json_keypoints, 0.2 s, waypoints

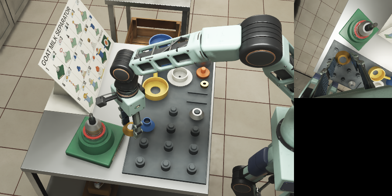R 564 44 1037, -1 0 -100, 71 -71 -1, 55. Base. Camera 391 713 2028, 11 -62 -78, -99 -16 -2
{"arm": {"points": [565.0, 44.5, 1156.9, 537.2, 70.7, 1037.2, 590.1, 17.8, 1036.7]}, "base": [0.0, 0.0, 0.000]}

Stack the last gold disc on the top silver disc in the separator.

{"arm": {"points": [616.5, 32.5, 1176.9, 591.4, 57.2, 1056.9, 640.9, 7.5, 1056.9]}, "base": [-0.2, -0.1, 0.000]}
